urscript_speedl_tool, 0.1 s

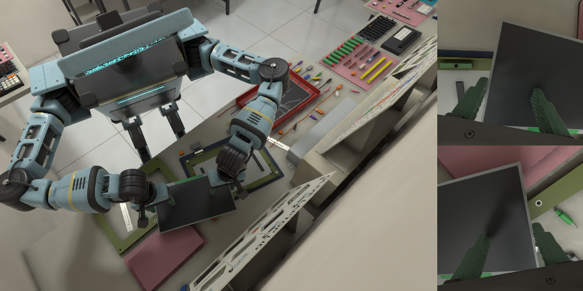R -221 835 264, 15 99 4, -95 16 -28, 61. L -18 833 321, -15 99 -4, -95 -16 -28, 61. Base. Camera 907, -3 86 51, 100 4 0

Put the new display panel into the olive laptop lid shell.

speedl(in_tool([0.000, 0.000, 0.000, 0.00, 0.00, 0.00]), a=5) # right
rq_move(117) # right
speedl(in_tool([0.000, 0.000, 0.000, 0.00, 0.00, 0.00]), a=5) # left
rq_move(116) # left
set_base([0.000, 0.000, 0.00])
